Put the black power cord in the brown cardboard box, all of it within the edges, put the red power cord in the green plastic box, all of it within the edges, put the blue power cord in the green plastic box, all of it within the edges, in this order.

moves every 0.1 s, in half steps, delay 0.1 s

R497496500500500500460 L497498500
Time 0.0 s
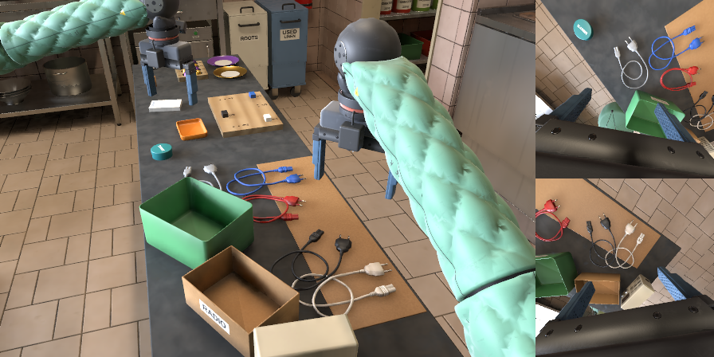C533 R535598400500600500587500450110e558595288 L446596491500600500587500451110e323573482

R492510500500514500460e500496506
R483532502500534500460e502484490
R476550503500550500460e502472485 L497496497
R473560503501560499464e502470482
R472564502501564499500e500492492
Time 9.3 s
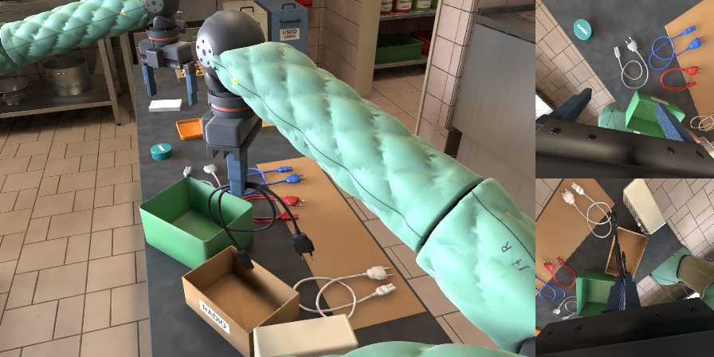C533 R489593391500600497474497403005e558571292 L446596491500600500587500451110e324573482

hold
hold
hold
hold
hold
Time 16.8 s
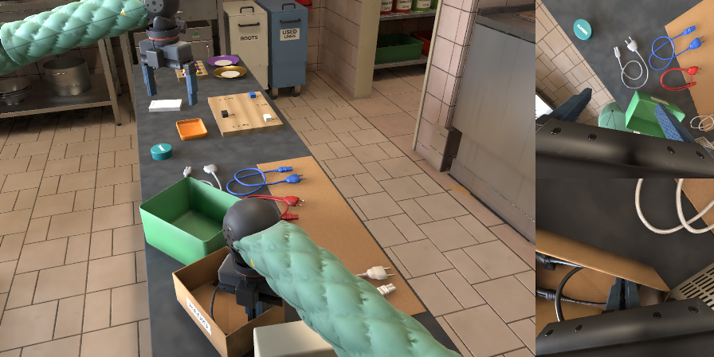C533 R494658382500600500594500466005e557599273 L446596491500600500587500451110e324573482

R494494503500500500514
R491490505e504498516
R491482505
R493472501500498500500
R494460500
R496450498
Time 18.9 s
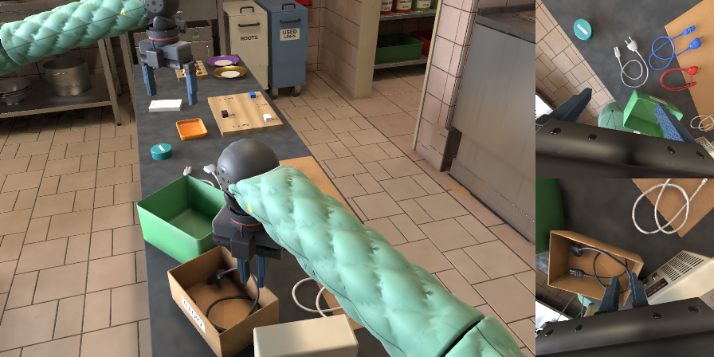C533 R494636383500600500594500466019e558592275 L446596491500600500587500451110e324573482

R500542500
R499540499
R497540500
R497538500
R497540500
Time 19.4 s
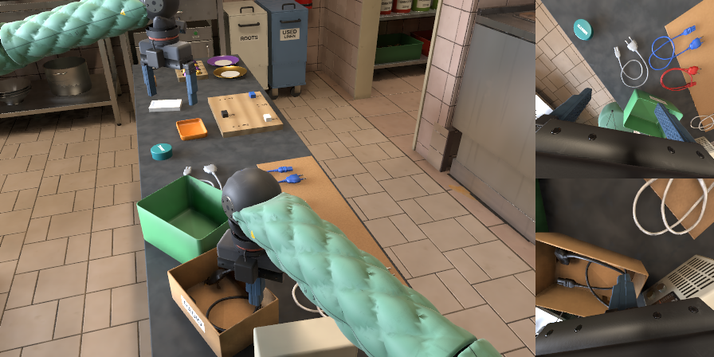C533 R494648383500600500594500465000e557596274 L446596491500600500587500451110e324573482

R497538500e500512506
R496534498
R497518500
R497504500
hold
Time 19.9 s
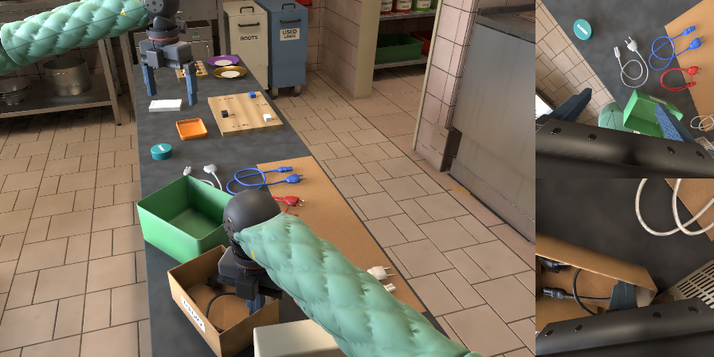C533 R494655383500600500594500465000e557597274 L446596491500600500587500451110e324573482

hold
R496476498
R496454498
R494432500
R494420500
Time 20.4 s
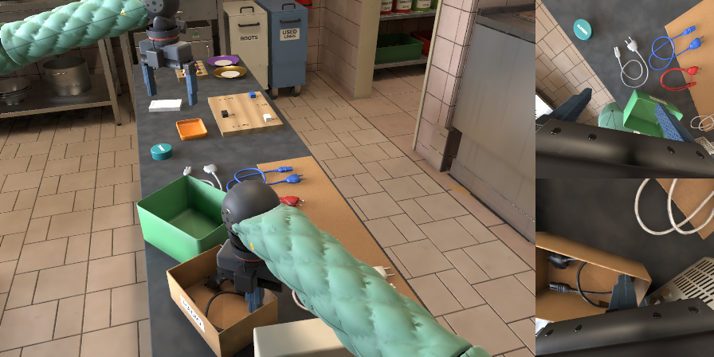C533 R494647383500600500594500465000e557595274 L446596491500600500587500451110e324573482

R496412501
R496412501499500499500
R496424501e503472521
R496444501e504480516
R497468500
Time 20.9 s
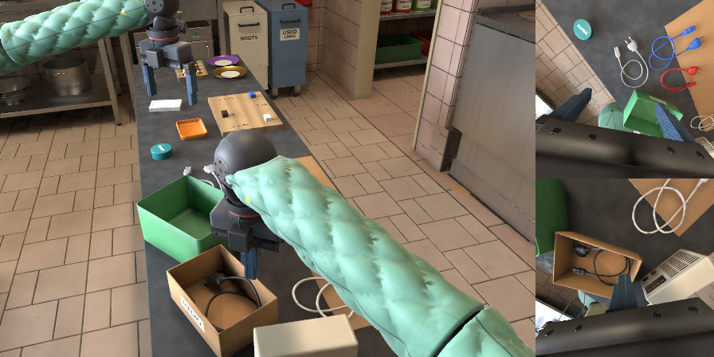C533 R493627383500600500594500465000e558588277 L446596491500600500587500451110e324573482

hold
hold
R499498499
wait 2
R517482498501500499540 L513516491500500500460e517484498
R538466497501502499540 L532536482500498500460e530484497
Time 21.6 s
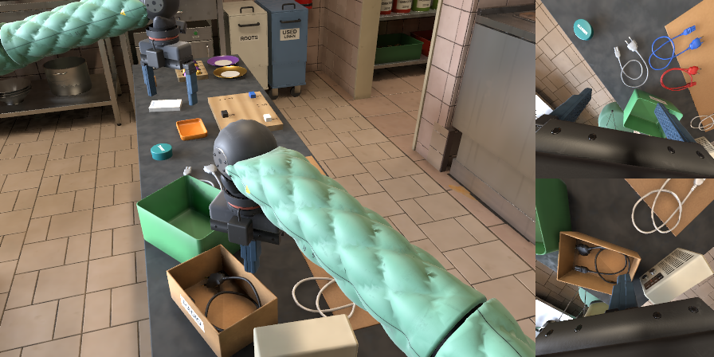C533 R493626383500600500594500465000e558588276 L446596491500600500587500451110e324571481

R560450494500506500540 L549552474501496499460e548504496
R571444492500506500529 L558564469
R577436492500506500500e497482470 L562572467499498499500
R575436493500506500500 L565572467499496499500
R561448493500506500500 L562572467
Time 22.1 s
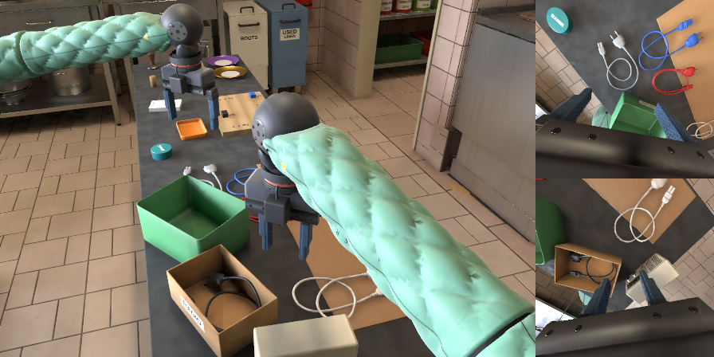C533 R511613382500600500592500461050e557583267 L461613484500600500588500453110e337575480

R543462493 L562572467501496499460
R523476498 L562568467501496499460
L562568467501496499465
L551558473
R496498498 L538542479
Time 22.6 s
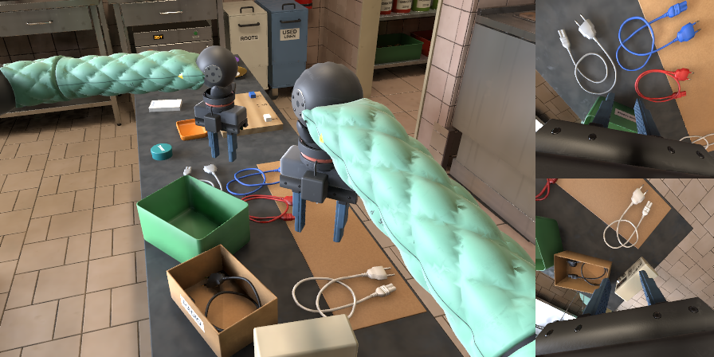C533 R520606381500600500591500459050e557582265 L478632476500600500590500456032e352584477

L517520489
hold
hold
hold
R499496499
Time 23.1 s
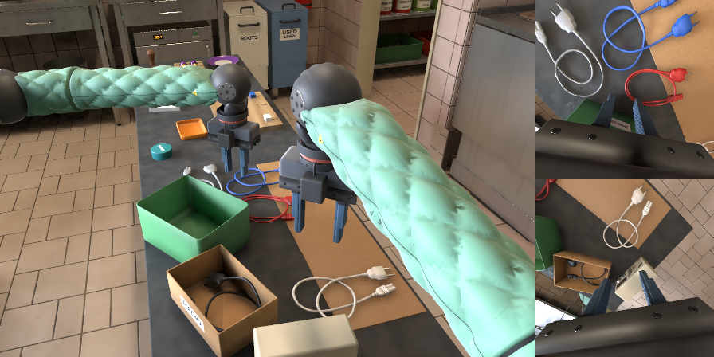C533 R519607381500600500591500459050e557582265 L481636474500600500590500456032e355586477

L499496499
hold
L496492498
hold
hold
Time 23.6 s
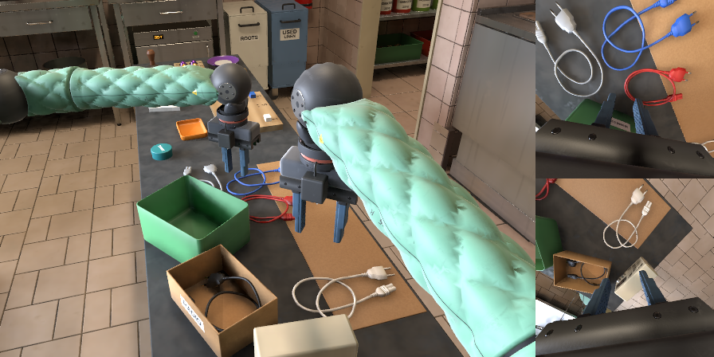C533 R519606381500600500591500459050e557582265 L481636474500600500590500456032e354586477

hold
L500516500
L500536500499502501500
L500558500
L500566500
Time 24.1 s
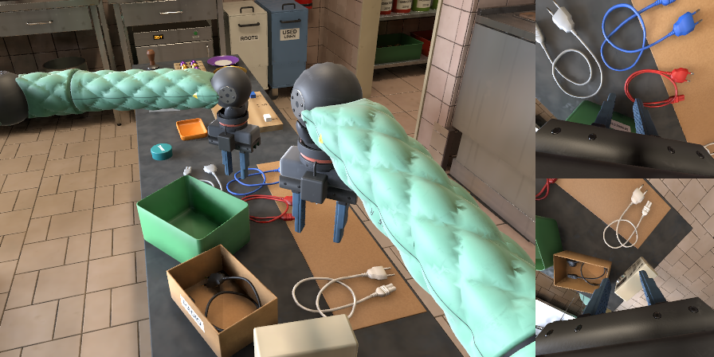C533 R519606381500600500591500459050e557582265 L482641474500600500589500455032e355589476

L497572500
L497562500
L496548498
L496530498
L499522499
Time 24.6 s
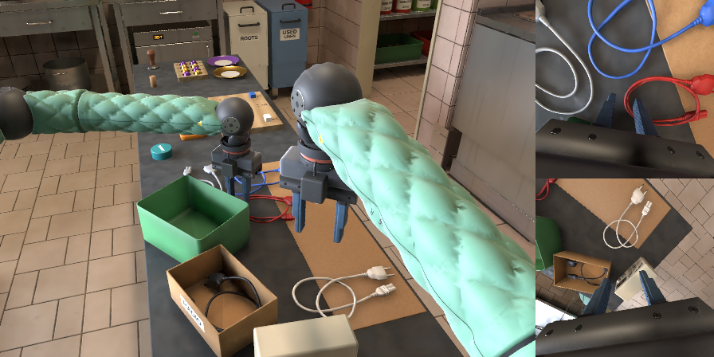C533 R519606381500600500591500459050e557582264 L482657474499600500590500455032e355597476

L499520499
L499512499
hold
hold
R499498501
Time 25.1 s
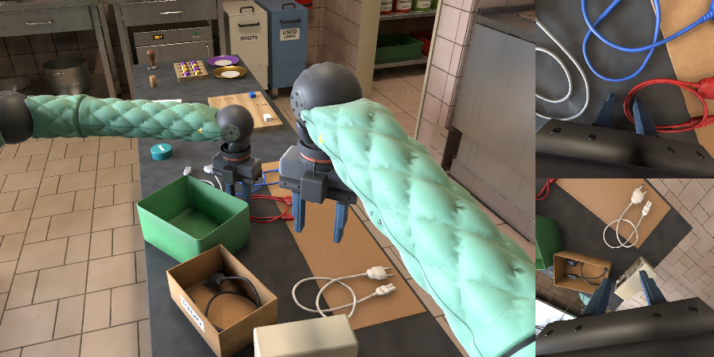C533 R519606381500600500591500459050e557582265 L482659474500600500589500455032e355598476

L496506498500500500469
L496504498
L496502498
hold
L497500500
hold
